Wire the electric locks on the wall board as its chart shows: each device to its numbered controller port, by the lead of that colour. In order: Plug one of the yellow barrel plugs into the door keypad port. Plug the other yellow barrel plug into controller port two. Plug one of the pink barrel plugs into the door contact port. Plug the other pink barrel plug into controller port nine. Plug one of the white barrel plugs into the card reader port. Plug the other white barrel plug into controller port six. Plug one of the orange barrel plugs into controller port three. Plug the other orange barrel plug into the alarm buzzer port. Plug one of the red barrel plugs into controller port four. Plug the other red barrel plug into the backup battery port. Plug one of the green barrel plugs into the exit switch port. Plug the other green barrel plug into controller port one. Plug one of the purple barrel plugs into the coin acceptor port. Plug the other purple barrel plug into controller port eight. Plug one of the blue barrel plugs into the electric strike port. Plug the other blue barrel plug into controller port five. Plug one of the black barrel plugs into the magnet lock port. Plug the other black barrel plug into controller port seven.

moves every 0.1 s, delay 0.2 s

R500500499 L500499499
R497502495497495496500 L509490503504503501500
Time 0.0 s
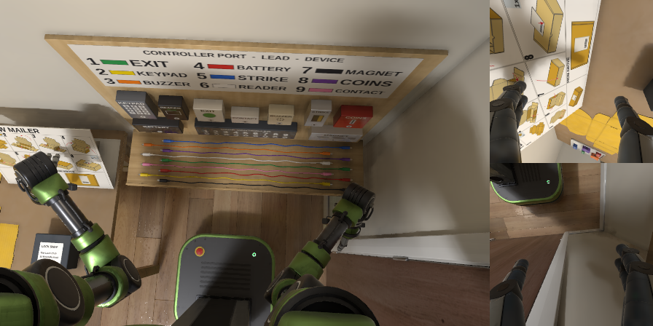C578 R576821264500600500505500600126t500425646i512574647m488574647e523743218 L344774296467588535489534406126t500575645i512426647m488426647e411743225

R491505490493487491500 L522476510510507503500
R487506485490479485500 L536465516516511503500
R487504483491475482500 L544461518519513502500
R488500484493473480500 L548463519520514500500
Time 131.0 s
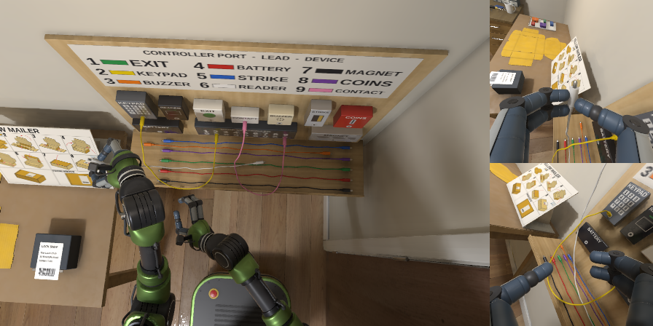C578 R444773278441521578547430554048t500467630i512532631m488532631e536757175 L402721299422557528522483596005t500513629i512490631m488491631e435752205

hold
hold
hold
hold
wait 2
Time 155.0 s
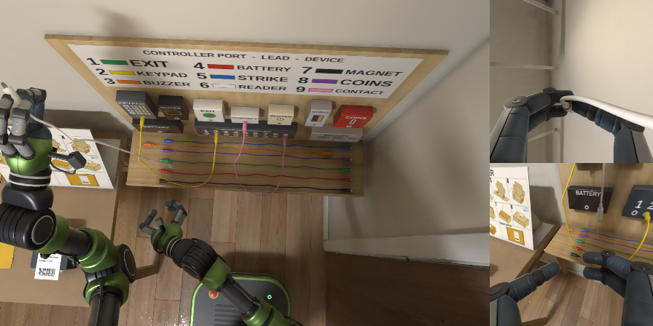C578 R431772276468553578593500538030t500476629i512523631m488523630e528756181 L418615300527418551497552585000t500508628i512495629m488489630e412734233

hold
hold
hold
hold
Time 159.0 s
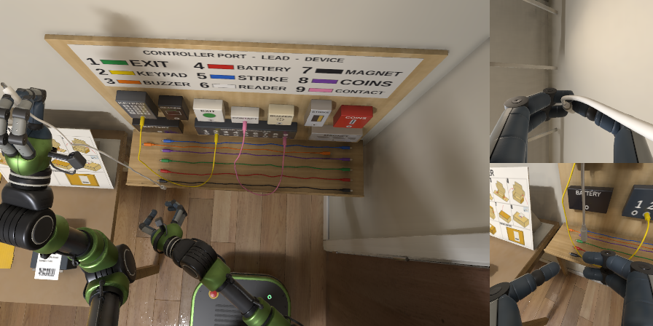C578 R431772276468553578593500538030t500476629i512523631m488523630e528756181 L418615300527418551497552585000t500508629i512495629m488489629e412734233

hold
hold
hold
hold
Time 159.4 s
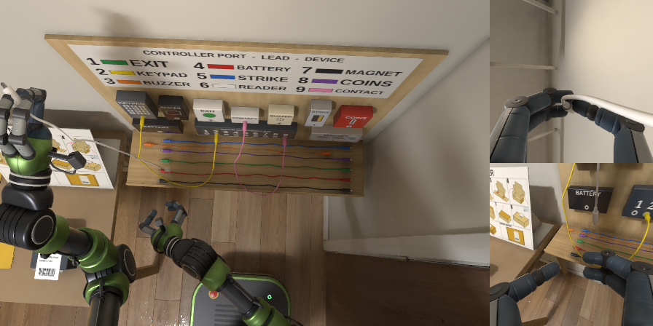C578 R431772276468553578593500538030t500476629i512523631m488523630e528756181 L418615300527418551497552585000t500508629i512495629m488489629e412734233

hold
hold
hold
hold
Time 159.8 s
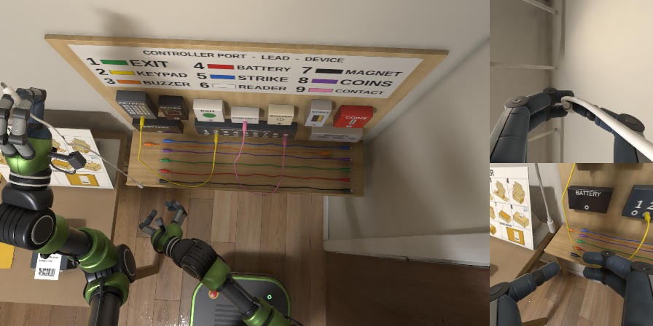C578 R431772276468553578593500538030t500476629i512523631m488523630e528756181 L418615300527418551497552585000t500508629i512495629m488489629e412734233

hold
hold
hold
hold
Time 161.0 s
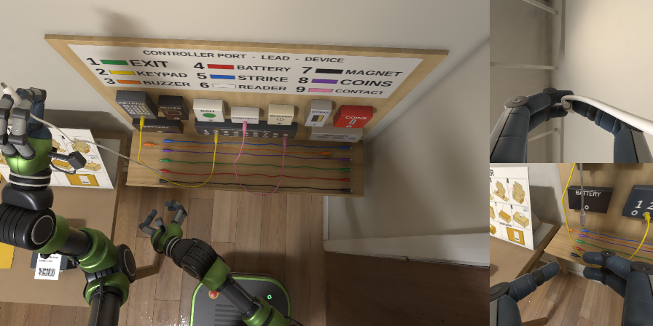C578 R431772276468553578593500538030t500476629i512523631m488523630e528756181 L418615300527418551497552585000t500508629i512495629m488489629e412734233

hold
hold
hold
hold
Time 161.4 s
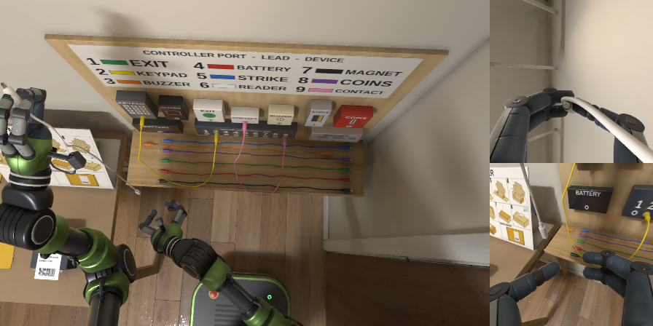C578 R431772276468553578593500538030t500476629i512523631m488523630e528756181 L418616300527418551497552585000t500508629i512495629m488489629e412734233

hold
hold
hold
hold
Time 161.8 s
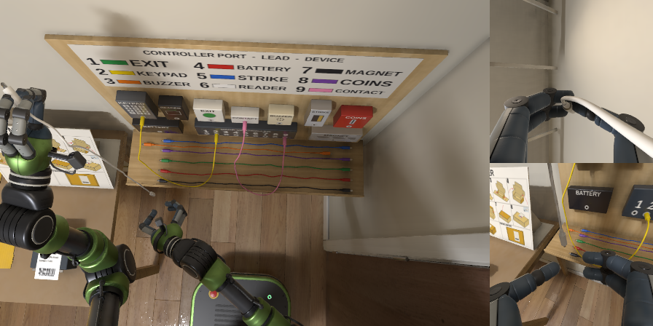C578 R431772276468553578593500538030t500476629i512523631m488523630e528756181 L418615300527418551497552585000t500508629i512495629m488489629e412734233

hold
hold
Lt500489494i500502499m500517488
hold
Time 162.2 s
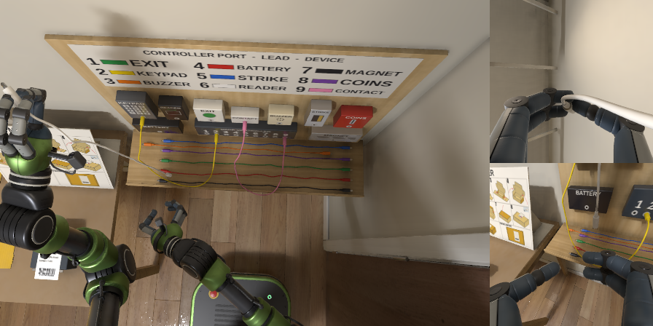C578 R431772276468553578593500538030t500476629i512523631m488523630e528756181 L418615300527418551497552585000t500508629i512495629m488489629e412734233

hold
hold
hold
hold
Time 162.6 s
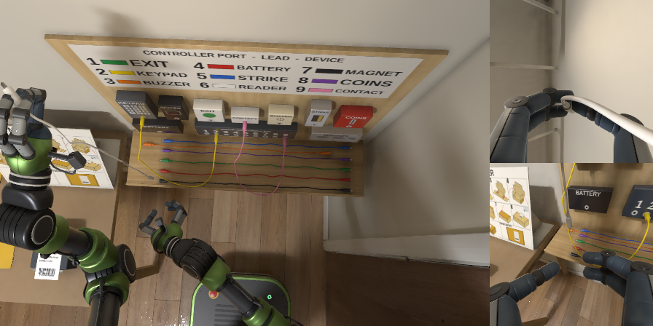C578 R431772276468553578593500538030t500476629i512523631m488523630e528756181 L418615300527418551497552585000t500508629i512495629m488489630e412734233

hold
hold
hold
hold
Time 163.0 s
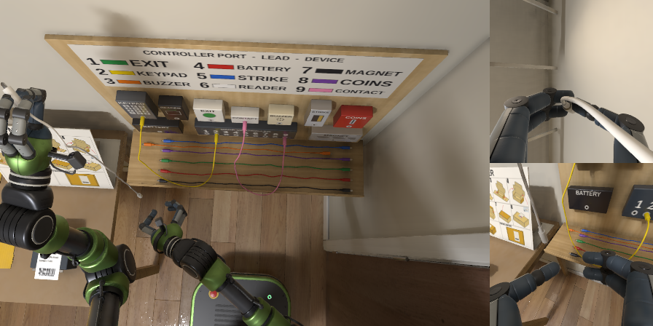C578 R431772276468553578593500538030t500476629i512523631m488523630e528756181 L418615300527418551497552585000t500508629i512495629m488489630e412734233

hold
hold
hold
hold
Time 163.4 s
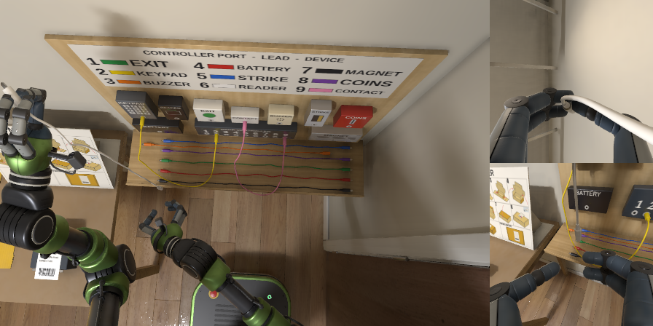C578 R431772276468553578593500538030t500476629i512523631m488523630e528756181 L418615300527418551497552585000t500508629i512495629m488489630e412734233

hold
hold
hold
hold
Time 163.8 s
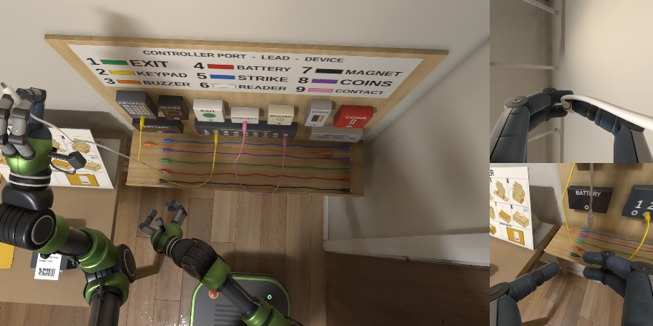C578 R431772276468553578593500538030t500476629i512523631m488523630e528756181 L418615300527418551497552585000t500508629i512495629m488489630e412734233

hold
hold
hold
hold
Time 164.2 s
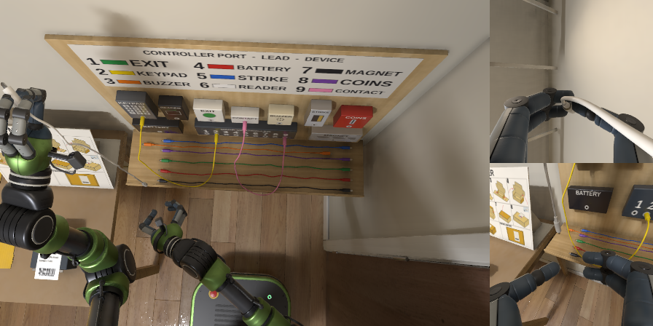C578 R431772276468553578593500538030t500476629i512523631m488523630e528756181 L418615300527418551497552585000t500508629i512495629m488489630e412734233

hold
hold
hold
hold
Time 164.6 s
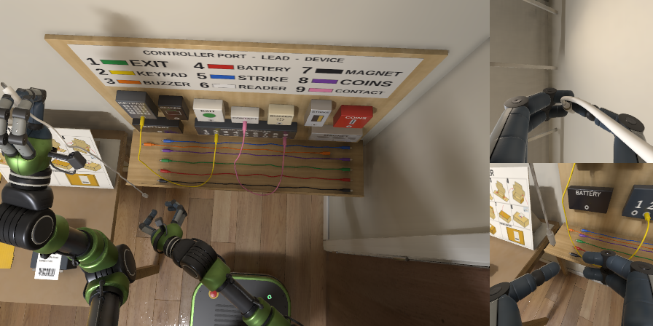C578 R431772276468553578593500538030t500476629i512523631m488523630e528756181 L418616300527418551497552585000t500508629i512495629m488489630e412734233

hold
hold
hold
hold
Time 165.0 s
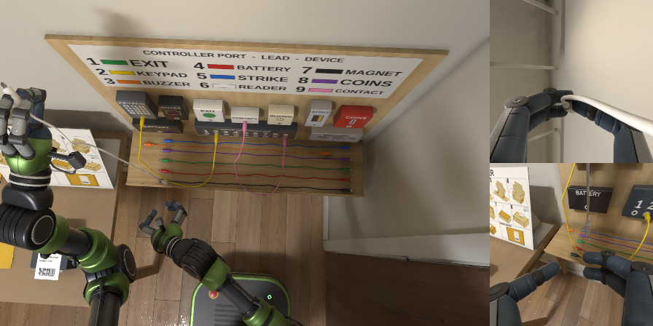C578 R431772276468553578593500538030t500476629i512523631m488523630e528756181 L418615300527418551497552585000t500508629i512495629m488489630e412734233

hold
hold
hold
hold
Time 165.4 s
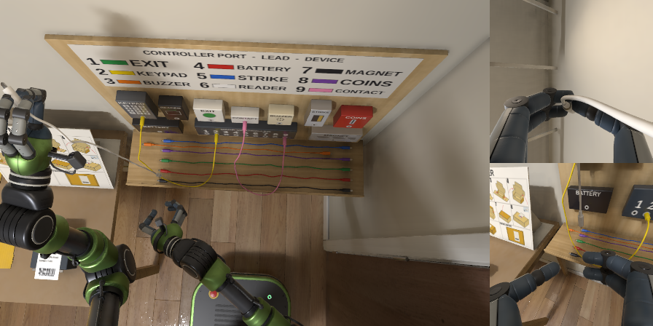C578 R431772276468553578593500538030t500476629i512523631m488523630e528756181 L418615300527418551497552585000t500508629i512495629m488489630e412734233

hold
hold
hold
hold
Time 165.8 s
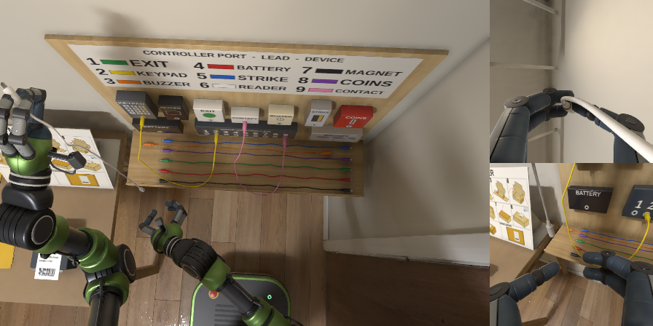C578 R431772276468553578593500538030t500476629i512523631m488523630e528756181 L418616300527418551497552585000t500508629i512495629m488489630e412734233

hold
hold
hold
hold
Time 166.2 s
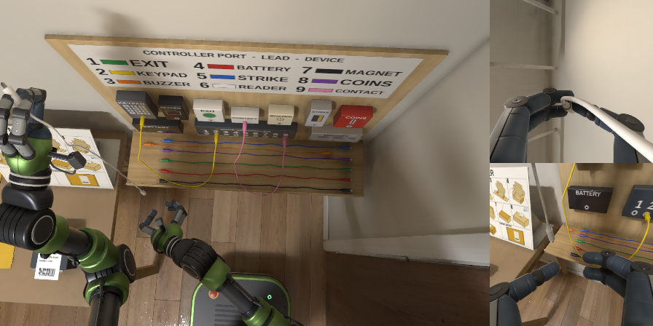C578 R431772276468553578593500538030t500476629i512523631m488523630e528756181 L418615300527418551497552585000t500508629i512495629m488489630e412734233

hold
hold
hold
hold
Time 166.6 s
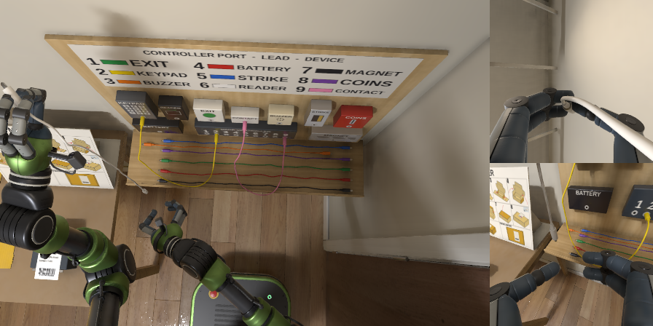C578 R431772276468553578593500538030t500476629i512523631m488523630e528756181 L418616300527418551497552585000t500508629i512495629m488489630e412734233

hold
hold
hold
hold
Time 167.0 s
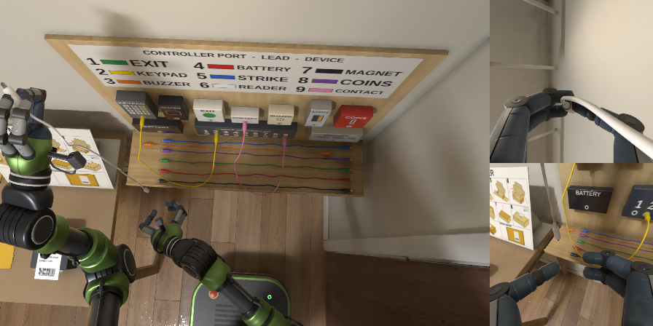C578 R431772276468553578593500538030t500476629i512523631m488523630e528756181 L418616300527418551497552585000t500508629i512495629m488489630e412734233

hold
hold
hold
hold
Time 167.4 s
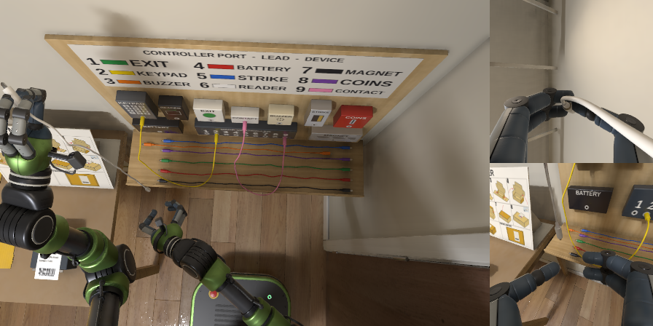C578 R431772276468553578593500538030t500476629i512523631m488523630e528756181 L418615300527418551497552585000t500508629i512495629m488489630e412734233

hold
hold
hold
hold
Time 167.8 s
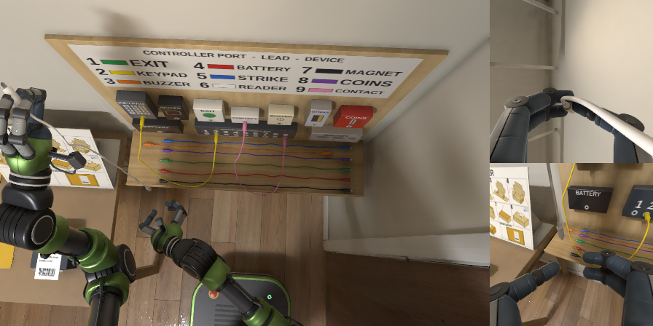C578 R431772276468553578593500538030t500476629i512523631m488523630e528756181 L418615300527418551497552585000t500508629i512495629m488489630e412734233

hold
hold
hold
Li500502498m500516489
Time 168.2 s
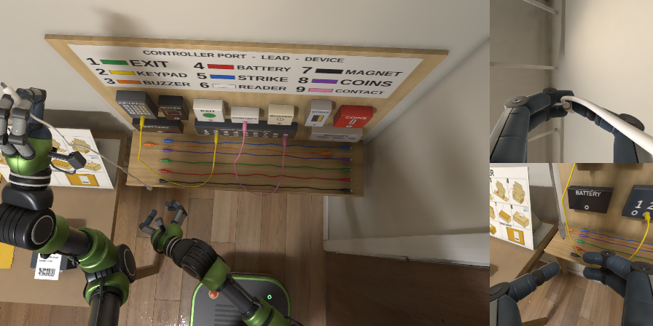C578 R431772276468553578593500538030t500476629i512523631m488523630e528756181 L418615300527418551497552585000t500508629i512495629m488489630e412734233

hold
hold
hold
hold
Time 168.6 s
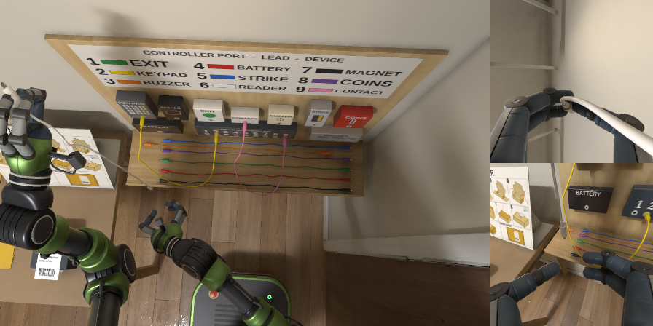C578 R431772276468553578593500538030t500476629i512523631m488523630e528756181 L418615300527418551497552585000t500508629i512495629m488489630e412734233

hold
hold
hold
hold
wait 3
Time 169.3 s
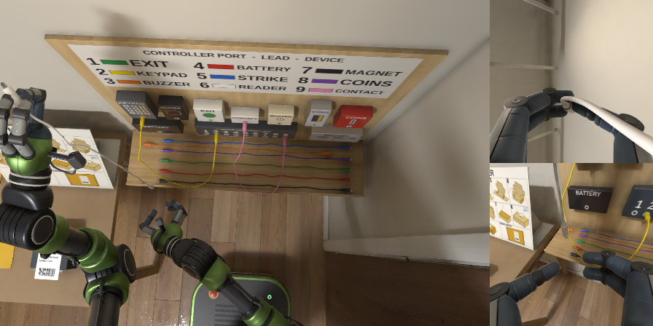C578 R431772276468553578593500538030t500476629i512523631m488523630e528756181 L418615300527418551497552585000t500508629i512495629m488489630e412734233

hold
R497499505502500499500i500499499
R492498512503500497500t500501500
R489498517504500496500i500499500
R487497519504500496500
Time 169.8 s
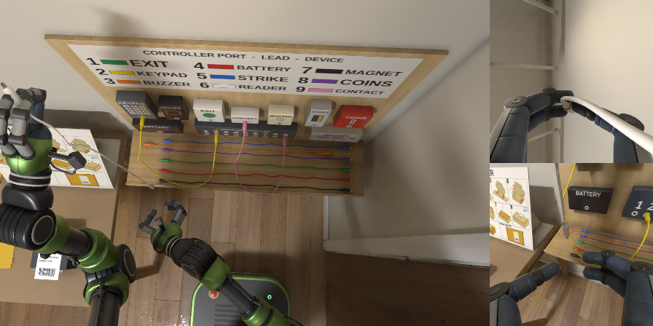C578 R430772278469553579593498538029t500476629i512522630m488523630e527755182 L419615300527418551497552585000t500508629i512495629m488489630e412734233

R488498519504500496500
R489497517504500497500
R493497512503500498500
hold
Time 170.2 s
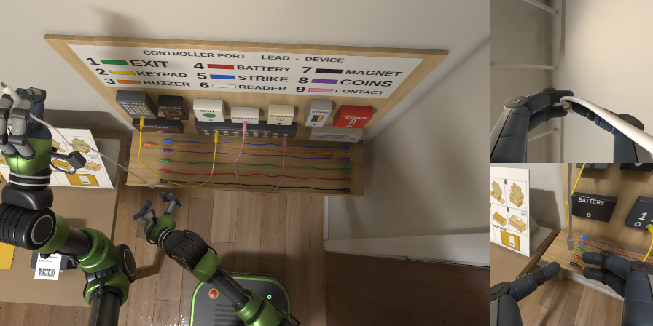C578 R426772284471550582592492537028t500477629i512522631m488523630e521753187 L418616300527418551497552585000t500508629i512495629m488489630e412734233

hold
hold
hold
R499500504t500501499i500499499
R498500509501500500500t500504499i500497499m500498500
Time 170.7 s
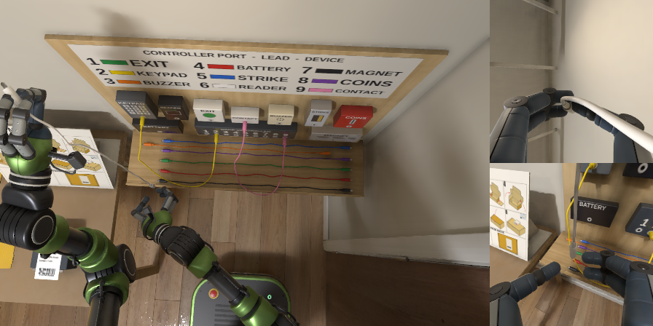C578 R425771286472549582592490537028t500477629i512522631m488523630e520753188 L419615300527418551497552585000t500508629i512495629m488489630e412734233

R497499512t500501499i500499499m500499500
R496499513t500503499i500497499m500497499
R496499514501500500500t500499501i500501501m500499501
R497499513i500501501m500500501
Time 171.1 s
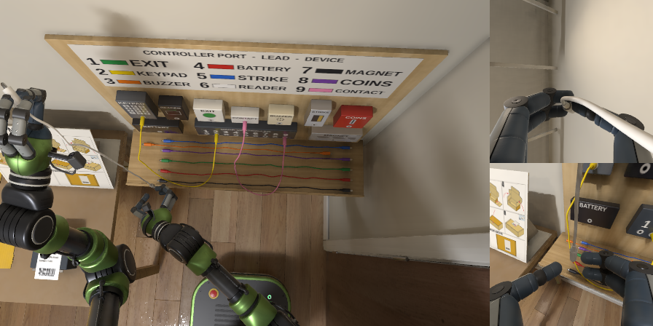C578 R424771289472549583592490537025t500479628i512520630m488521630e518752191 L418616300527418551497552585000t500508629i512495629m488489630e412734233

R499499509t500498501
R500498504
hold
Rt500504500i500496500m500496500
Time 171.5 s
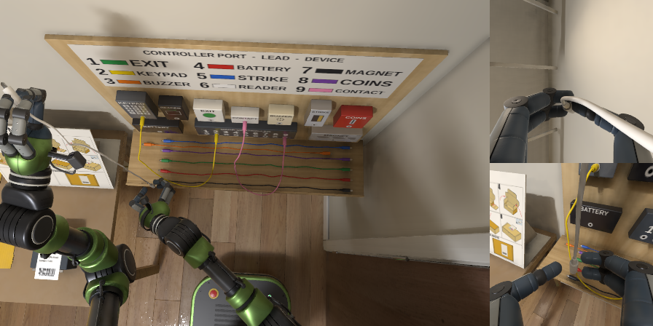C578 R422771293472548583592490537025t500478629i512521631m488521631e516751193 L418616300527418551497552585000t500508629i512495629m488489630e412734233

Rt500505500i500495500m500495500
Rt500505500i500495500m500495500
Rt500505500i500495500m500495500
Rt500505500i500495500m500495500
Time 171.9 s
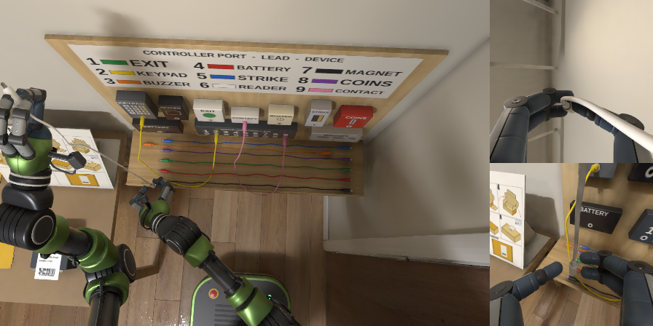C578 R422771294472548583592490537018t500482629i512517631m488517631e516751193 L419615300527418551497552585000t500508629i512495629m488489630e412734233

Rt500505500i500495500m500495500
Rt500505500i500495500m500495500
Rt500505500i500495500m500495500
Rt500502499i500498499m500498499
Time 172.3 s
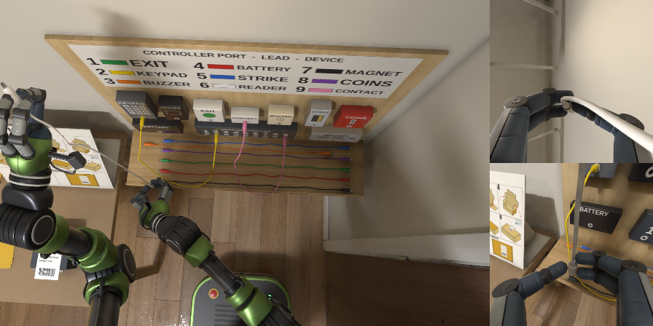C578 R422771294472548583592490537008t500487629i512512631m488513631e516751193 L418616300527418551497552585000t500508629i512495629m488489630e412734233

Rt500508494i500494496m500494495
Rt500513490i500490493m500490493
Rt500515489i500488493m500487492
hold
